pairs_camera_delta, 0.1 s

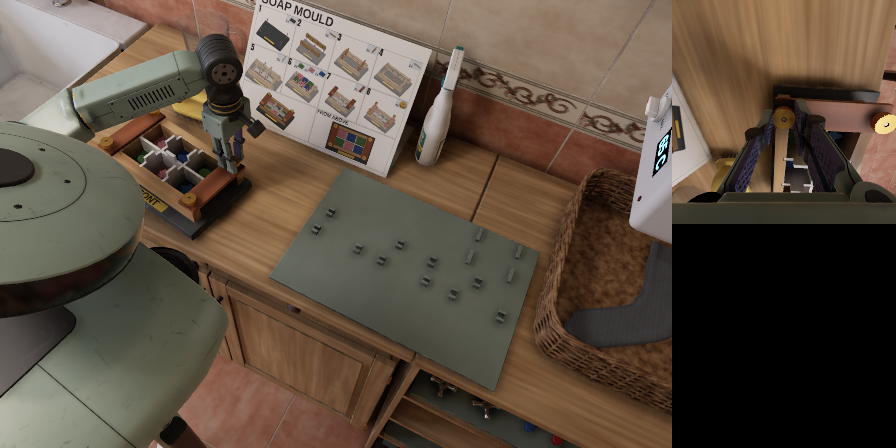R -218 -140 1065, -7 57 82, -54 67 -51, 25. Base. Camera 911, 7 -56 -82

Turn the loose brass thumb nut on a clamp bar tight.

rotation rx=+0.1 ry=-0.5 rz=-0.8 grip=+13 | base forward=+0 left=+0 turn_left=+0.0
